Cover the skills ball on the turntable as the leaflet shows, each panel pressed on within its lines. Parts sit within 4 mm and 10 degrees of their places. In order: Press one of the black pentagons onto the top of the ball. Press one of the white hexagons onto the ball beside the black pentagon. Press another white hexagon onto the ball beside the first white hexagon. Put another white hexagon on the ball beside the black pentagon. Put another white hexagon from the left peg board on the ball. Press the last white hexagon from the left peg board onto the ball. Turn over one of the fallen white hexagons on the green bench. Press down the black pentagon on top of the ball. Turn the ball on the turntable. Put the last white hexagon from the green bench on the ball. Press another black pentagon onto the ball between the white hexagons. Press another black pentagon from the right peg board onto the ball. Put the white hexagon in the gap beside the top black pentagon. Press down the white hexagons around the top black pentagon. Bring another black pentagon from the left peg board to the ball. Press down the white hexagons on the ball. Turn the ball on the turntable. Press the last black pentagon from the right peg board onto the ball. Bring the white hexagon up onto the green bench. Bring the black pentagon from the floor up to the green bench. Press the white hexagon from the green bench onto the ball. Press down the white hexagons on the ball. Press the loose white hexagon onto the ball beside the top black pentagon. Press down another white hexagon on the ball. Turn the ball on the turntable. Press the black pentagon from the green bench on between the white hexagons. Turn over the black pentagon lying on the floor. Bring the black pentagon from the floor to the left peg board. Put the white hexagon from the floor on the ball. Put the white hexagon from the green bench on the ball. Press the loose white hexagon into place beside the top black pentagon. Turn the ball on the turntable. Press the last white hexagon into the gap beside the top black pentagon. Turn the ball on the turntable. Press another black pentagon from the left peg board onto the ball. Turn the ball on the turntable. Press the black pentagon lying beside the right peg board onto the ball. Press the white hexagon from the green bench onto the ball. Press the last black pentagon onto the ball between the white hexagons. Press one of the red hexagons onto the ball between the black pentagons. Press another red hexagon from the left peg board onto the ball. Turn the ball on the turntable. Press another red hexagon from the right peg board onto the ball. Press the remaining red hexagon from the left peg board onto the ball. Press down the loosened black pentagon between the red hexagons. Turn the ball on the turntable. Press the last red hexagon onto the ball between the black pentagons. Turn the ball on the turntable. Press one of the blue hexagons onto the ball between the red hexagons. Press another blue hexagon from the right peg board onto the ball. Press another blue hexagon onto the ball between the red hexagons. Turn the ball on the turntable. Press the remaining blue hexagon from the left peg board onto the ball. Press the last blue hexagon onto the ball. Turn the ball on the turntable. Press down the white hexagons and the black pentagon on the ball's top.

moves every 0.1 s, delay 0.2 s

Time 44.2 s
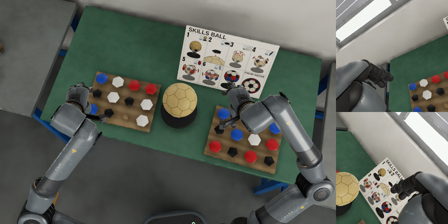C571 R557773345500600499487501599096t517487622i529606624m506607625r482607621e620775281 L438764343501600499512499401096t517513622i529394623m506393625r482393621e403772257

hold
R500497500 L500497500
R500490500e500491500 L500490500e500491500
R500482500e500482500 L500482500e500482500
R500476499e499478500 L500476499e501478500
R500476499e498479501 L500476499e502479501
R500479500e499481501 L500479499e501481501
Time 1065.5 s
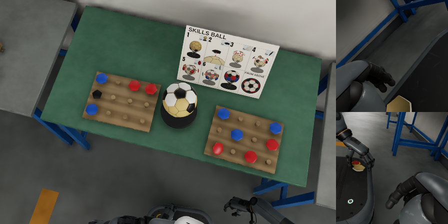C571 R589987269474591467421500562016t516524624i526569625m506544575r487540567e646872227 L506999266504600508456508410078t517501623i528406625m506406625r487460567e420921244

L503500504
L502500504e502501505
L501500504
L501500504
L501500502
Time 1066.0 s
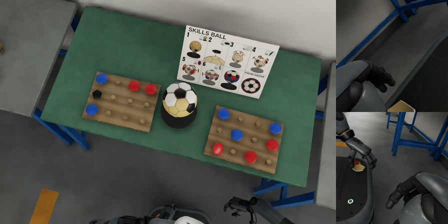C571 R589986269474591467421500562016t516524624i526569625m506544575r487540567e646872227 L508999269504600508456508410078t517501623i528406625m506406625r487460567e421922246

hold
L500500500
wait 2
L500498500
L500495500t500496500i500501500m500503500
L499495498t500490500i499507500m500508500
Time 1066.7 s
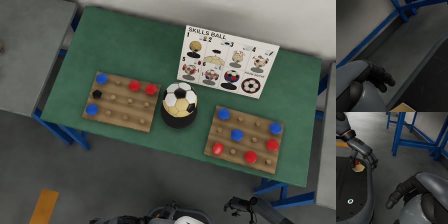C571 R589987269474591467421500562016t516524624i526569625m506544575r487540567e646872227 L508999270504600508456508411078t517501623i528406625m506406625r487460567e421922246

L498497496499500501500t500487500i499510500m500512500
L498499494498500501500t500487500i499510500m500512500
L498500494498501501500t500495500i499510500m500505500
L498501494498501501500t500497500i500504500m500505500
L497501494498500501500t500498500i500504500
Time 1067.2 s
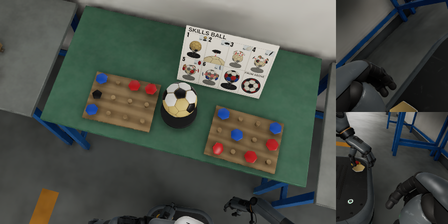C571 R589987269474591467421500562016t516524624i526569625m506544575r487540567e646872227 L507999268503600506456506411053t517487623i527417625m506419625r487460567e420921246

L497501494498500501500i500501499r500500499
L497501495498501501500t500499500i500502500r500500501
L498501495498501501500t500498500i500502500m500502500r500500499
L498500495498500501500t500499500i500501500m500500499r500500501
L499500496m500499500
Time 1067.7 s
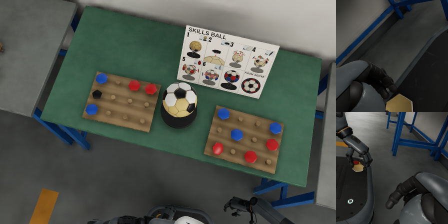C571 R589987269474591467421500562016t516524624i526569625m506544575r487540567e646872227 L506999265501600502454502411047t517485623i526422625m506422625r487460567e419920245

L499501497499500501500m500499500
hold
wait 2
L499499499t500498500i500501500m500501500r500500499
L499500499t500496500i500502500m500502500r500500498
L499502499t500499500i500501500m500501500r500500499
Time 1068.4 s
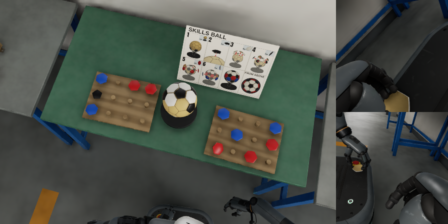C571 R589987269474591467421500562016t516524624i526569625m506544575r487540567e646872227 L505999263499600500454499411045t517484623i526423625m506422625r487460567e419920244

L500503500t500497500i500502500m500502500r500500499
L500503500t499501500i500500501m500501500r500500501
L500502500i500500501
L500501501i500499500
L501501502t500501500i500500499
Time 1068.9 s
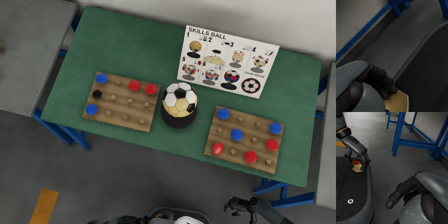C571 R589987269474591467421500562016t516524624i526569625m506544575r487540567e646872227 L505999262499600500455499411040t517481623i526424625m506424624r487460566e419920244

L502500503
L502500504
L502500504
L502500505
L503500505
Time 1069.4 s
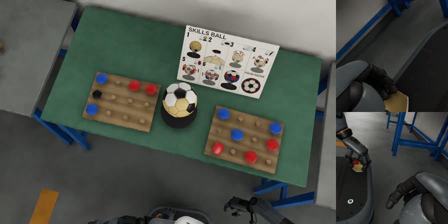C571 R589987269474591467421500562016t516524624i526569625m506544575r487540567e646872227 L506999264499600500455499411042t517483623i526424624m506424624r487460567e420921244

L503500505e501501506
L502500505
L502500504
L502500502
hold
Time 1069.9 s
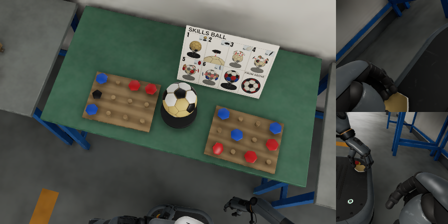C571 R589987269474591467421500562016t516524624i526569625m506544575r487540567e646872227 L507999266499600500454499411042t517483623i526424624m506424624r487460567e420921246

hold
Lt500499500
hold
L500500501500499500500
L501500503500498500500
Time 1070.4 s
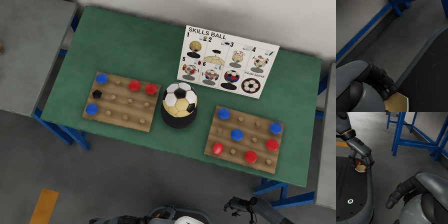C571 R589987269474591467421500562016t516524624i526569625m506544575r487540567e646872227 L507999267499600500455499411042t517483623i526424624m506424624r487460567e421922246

L502500504500496500500
L501500505500495500500
L501500506500494500500
L502500506500494500500
L502500506500494500500
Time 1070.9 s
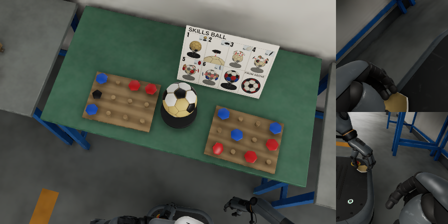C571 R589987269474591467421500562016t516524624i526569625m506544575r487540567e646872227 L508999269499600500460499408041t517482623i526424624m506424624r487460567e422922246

L501500507500494500500
L501500506500495500500
L502500505501496500500
hold
hold
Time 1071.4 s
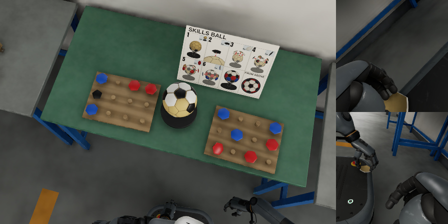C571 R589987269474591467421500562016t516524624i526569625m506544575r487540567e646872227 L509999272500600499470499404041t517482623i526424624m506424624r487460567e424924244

hold
hold
L500500501500499500500t500501500
L500500503500498500500
L501500505500497500500
